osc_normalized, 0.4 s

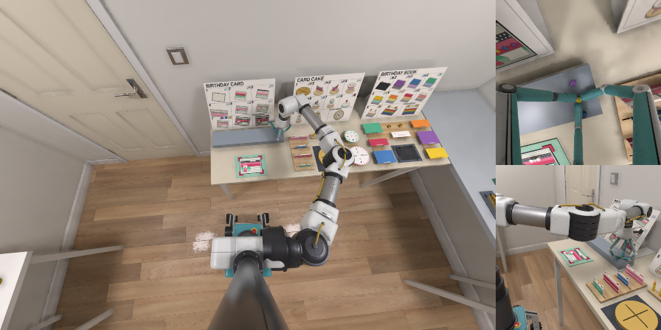R 691 -213 19, 1 0 -100, -69 -73 0, 8, tips 0 -9 167, 10 5 168, -10 5 168. Base. Camera 111 -8 985, 36 0 -93, -2 -100 0

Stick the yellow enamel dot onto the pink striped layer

[-0.002, -0.001, 0.032, 0.000, 0.000, 0.000, 1.00, 0.000, 0.024, -0.016, -0.020, -0.010, -0.022, 0.027, -0.016, -0.023, 0.000, 0.000, 0.000]
